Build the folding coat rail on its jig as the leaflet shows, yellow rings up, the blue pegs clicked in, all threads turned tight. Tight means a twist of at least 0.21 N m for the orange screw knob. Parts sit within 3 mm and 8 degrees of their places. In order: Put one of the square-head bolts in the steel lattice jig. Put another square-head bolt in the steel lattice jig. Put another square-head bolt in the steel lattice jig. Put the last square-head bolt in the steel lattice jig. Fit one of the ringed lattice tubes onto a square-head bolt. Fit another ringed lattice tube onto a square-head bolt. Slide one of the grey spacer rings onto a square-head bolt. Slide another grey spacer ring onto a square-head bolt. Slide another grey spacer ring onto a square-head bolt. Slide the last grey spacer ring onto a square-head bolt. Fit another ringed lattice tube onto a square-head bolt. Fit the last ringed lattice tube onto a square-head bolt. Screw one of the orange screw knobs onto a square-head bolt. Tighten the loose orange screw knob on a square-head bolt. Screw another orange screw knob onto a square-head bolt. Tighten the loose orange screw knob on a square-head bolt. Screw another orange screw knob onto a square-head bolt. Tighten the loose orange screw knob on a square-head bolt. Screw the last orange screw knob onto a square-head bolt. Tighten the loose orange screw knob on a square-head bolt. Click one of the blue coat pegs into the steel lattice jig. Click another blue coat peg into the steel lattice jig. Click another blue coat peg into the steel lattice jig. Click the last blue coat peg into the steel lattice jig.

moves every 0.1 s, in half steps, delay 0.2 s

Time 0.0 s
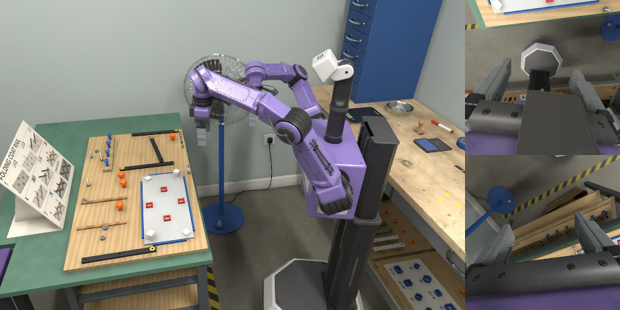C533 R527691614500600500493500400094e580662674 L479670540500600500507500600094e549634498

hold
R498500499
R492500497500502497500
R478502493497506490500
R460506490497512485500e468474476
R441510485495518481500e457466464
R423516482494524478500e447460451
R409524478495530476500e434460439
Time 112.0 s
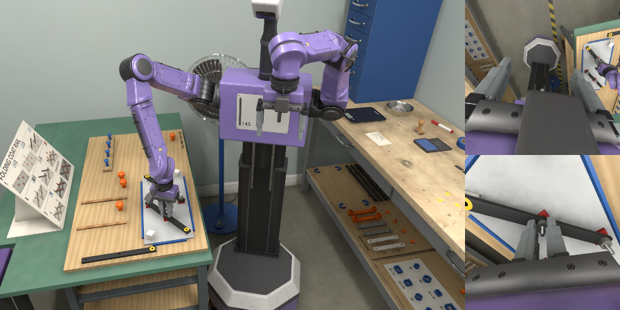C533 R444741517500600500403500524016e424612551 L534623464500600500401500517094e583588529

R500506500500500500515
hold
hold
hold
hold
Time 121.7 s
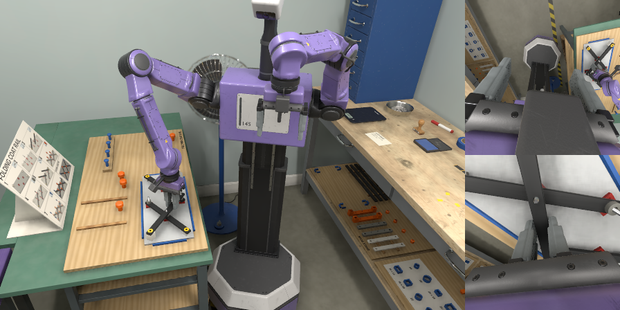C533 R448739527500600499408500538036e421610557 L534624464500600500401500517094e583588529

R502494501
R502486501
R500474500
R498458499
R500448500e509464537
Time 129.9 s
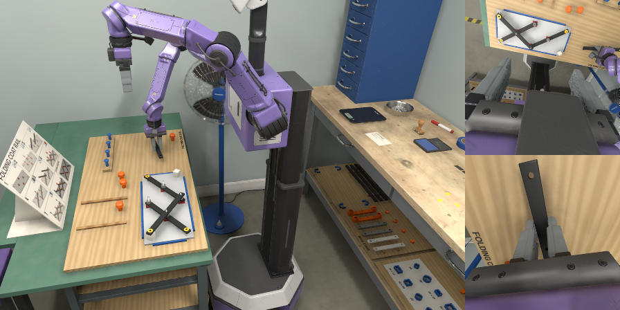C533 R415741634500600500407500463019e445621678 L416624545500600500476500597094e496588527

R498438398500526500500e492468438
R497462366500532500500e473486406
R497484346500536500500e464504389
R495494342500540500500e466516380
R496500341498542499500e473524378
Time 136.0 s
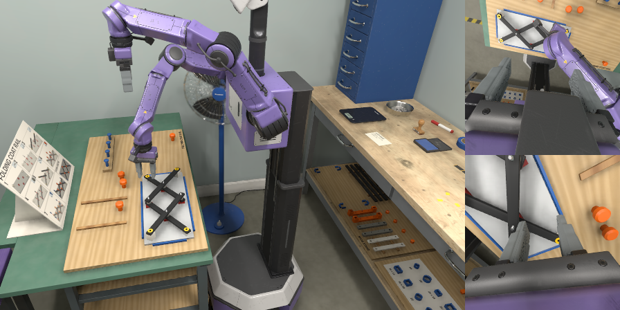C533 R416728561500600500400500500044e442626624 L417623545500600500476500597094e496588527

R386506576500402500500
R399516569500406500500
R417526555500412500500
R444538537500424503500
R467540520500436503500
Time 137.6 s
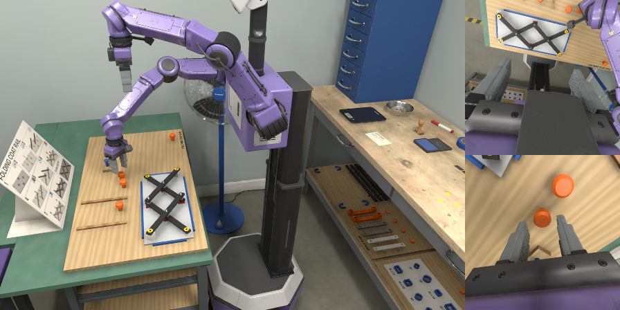C533 R384736581500600500454500411044e435643636 L416623545500600500476500597094e496588528

R500534500
R498524499e501516488
R500512500e500506490
R500504500500500500460
R500500500500500500460
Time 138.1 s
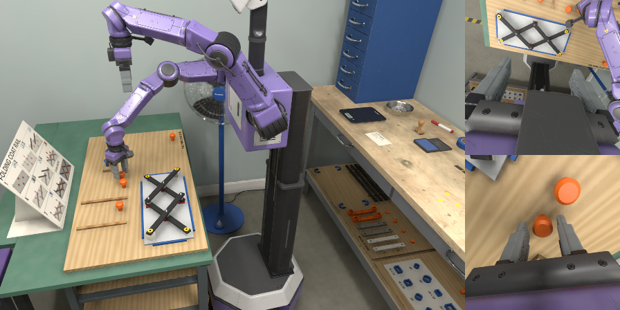C533 R384743581500600500454500411044e435648635 L416624545500600500476500597094e496588528

R500500500500500500462
hold
R502498501
R502488501
R500472500
R500448500
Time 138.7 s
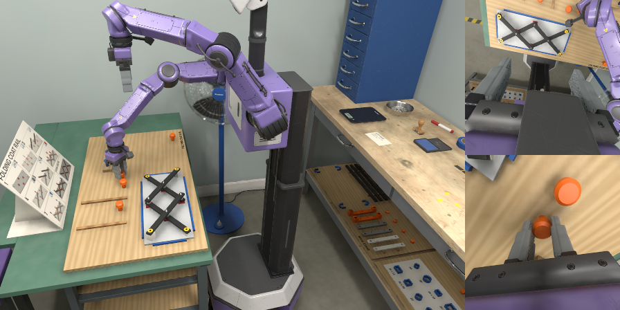C533 R384744581500600500454500411028e435648634 L416623545500600500476500597094e496588528

R504428498500496500500
R523416490500480500500
R547416478501462498500
R582436462501442498500
R603458451501428498500
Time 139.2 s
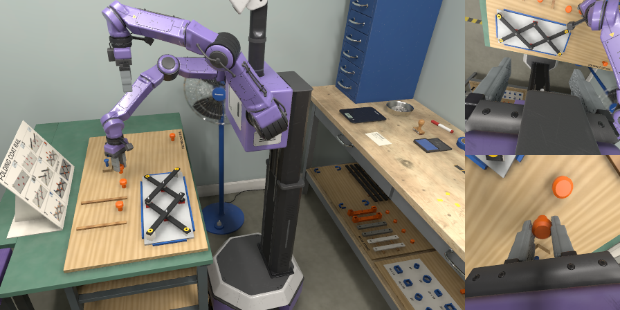C533 R385732581499600499457499410028e435639637 L416624545500600500476500597094e496588528

R621480444501416498500e513454493
R623492441500410500500e513464480
R625498442500408500500
R619502443498410499500
R606504450500414497500
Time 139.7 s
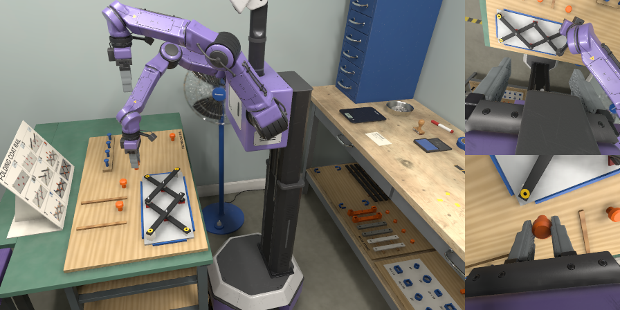C533 R408722570500600500512500401028e438627637 L416623545500600500476500597094e496588528

R586508460501418498500
R559516472500428500500
R536522482500440500500
R516516492500464500500
hold
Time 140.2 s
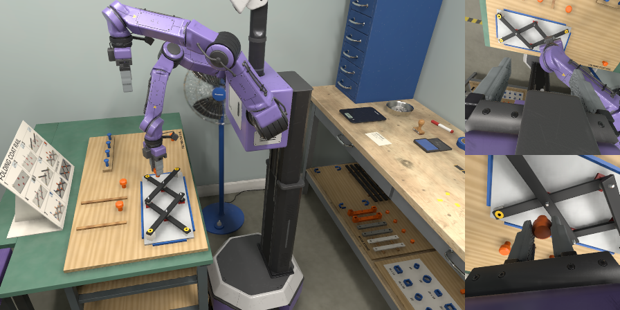C533 R430724560500600500571500429028e440625631 L416623545500600500476500597094e496588528

hold
hold
R507508508500500500500
R510516513
R510520513
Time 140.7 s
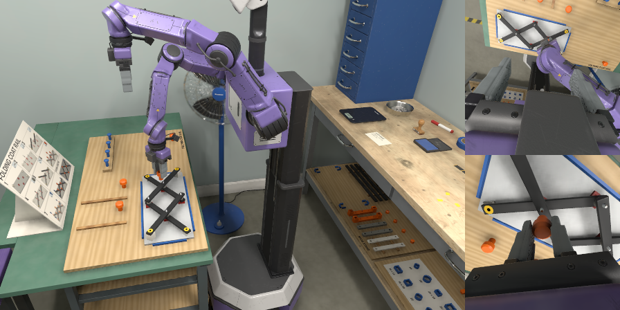C533 R432726559500600500581500442028e440627630 L416623545500600500476500597094e496588528

R505516506
R502514501
R500514500e502500494
R500512500e501502496
R500510500500508500500e501502496
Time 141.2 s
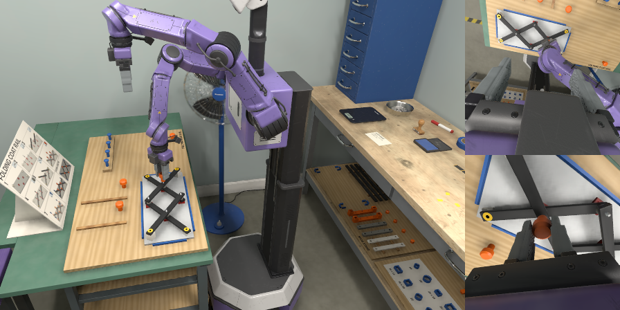C533 R434730561500600500581500442028e439628630 L416623545500600500476500597094e496588528

R500506500500550500500e500504497
R500504500500596500500
R500502500500630500500
R500502500500640500500e504494495
R500502500498644499500
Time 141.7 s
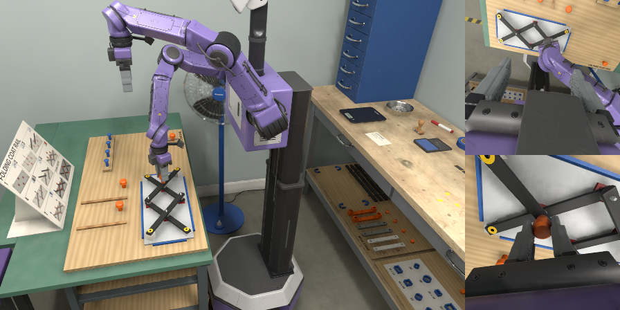C533 R434731561500600500555500416028e440628629 L416623545500600500476500597094e496588528

R500502500498644499500e506488492
R500502500500644500500
R500502500500642500500
R500502500500642500500
R500502500498644499500e506490492
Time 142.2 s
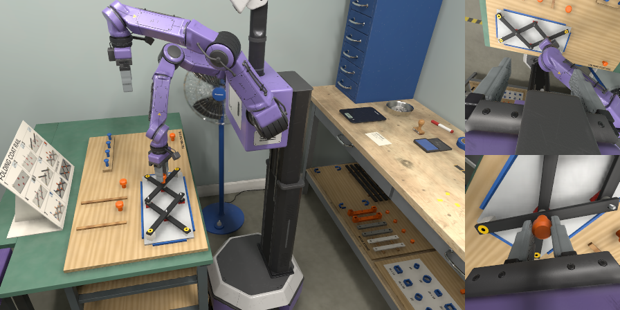C533 R434731561500600500449500414028e441626628 L416623545500600500476500597094e496588528

R500502500500644500500
R500502500500644500500
R501502498500642500500
R501502498500644500500e513484487
R501502498500644500500
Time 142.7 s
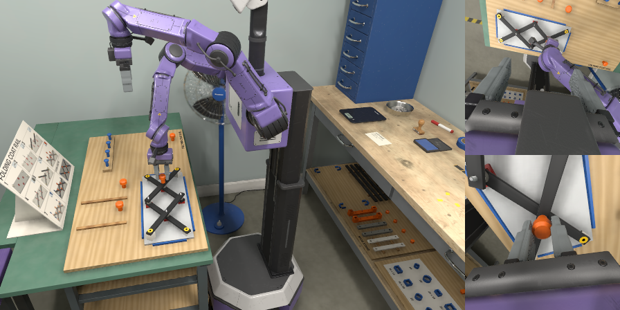C533 R434731561500600500400500507028e442624626 L417623545500600500476500597094e496588527

R501502498500644500500
R501502498500642500500e516482482
R500502500500642500500
R500502500500642500500
R500502500500644500500e520482477
